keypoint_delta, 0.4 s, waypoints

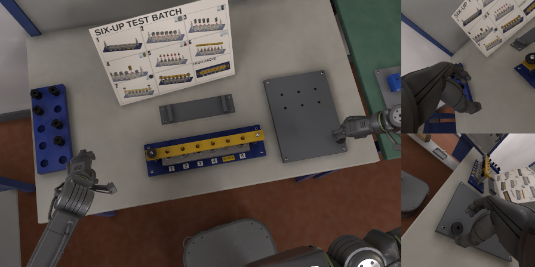R 465 1115 279, 0 100 -1, -100 0 1, 54, tips 12 6 105, 20 73 105, 6 73 105, -8 34 55, -18 33 50. L -302 985 154, 0 100 0, 30 0 -95, 52, tips 12 -7 104, 20 -71 105, 5 -72 105, -9 -34 55, -18 -33 50. Base. Camera 1170, 0 97 25, 100 0 0

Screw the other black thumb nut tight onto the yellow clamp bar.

R499516501502499500502499499t500502500i500498500m500498500r500500500l500500499 L500500499501500497499500505t500500500i500500500m500500500r500500500l500500500 B500500500
